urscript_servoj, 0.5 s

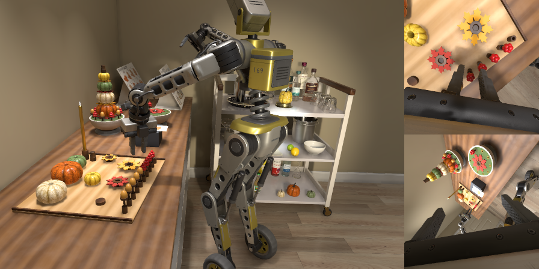R joints 87 26 -57 53 -65 96 -134, 557 -97 395, -12 75 -65, -26 -65 -71, 110. L joints 83 142 -111 106 99 -58 -55, 65 581 120, 19 -5 -98, -22 -97 0, 29. Torso joints 437. Base. Camera -742 1089 520, 66 -67 -34, -71 -71 4
servoj([1.5137, 0.4457, -0.9934, 0.9198, -1.1268, 1.6693, -2.3305]) # right
rq_move(0) # right
servoj([1.4561, 2.4764, -1.9390, 1.8483, 1.7215, -1.0042, -0.9513]) # left
rq_move(189) # left
set_torso([0.437])
set_base([0.000, 0.000, 0.0000])

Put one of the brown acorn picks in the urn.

servoj([1.5127, 0.4456, -0.9936, 0.9200, -1.1270, 1.6687, -2.3308]) # right
servoj([1.3923, 2.4617, -2.0327, 1.6510, 1.9061, -0.9151, -1.2326]) # left
set_torso([0.438])
set_base([0.000, 0.000, -0.0001])
